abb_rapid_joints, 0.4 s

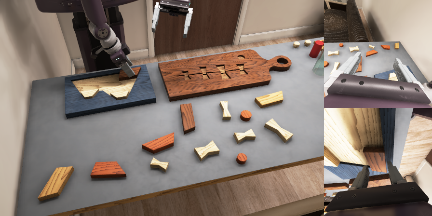R joints -42 20 90 63 120 19 -163, 261 78 58, 2 40 -92, -100 5 0, 53. L joints 33 -11 68 112 -68 -57 -163, 404 205 309, 76 -43 -48, -45 -89 9, 94. Torso joints 880. Base. Camera 1165 -41 828, -64 18 -75, 28 96 -1
T_ROB_R: MoveAbsJ [-42.3,19.6,89.8,62.8,119.9,18.8,-163.5], vmax, fine, tool0;
T_ROB_R: g_MoveTo 53.2;
T_ROB_L: MoveAbsJ [32.9,-11.5,68.4,112.3,-68.3,-56.9,-162.5], vmax, fine, tool0;
T_ROB_L: g_MoveTo 94.0;
Set_torso [879.6];
Set_base [0.0,0.0,0.0];

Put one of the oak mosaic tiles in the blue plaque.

T_ROB_R: MoveAbsJ [-42.1,15.2,86.4,70.2,118.3,18.6,-162.0], vmax, fine, tool0;
T_ROB_L: MoveAbsJ [32.9,-12.5,71.1,110.3,-68.4,-56.8,-162.3], vmax, fine, tool0;
Set_torso [884.5];
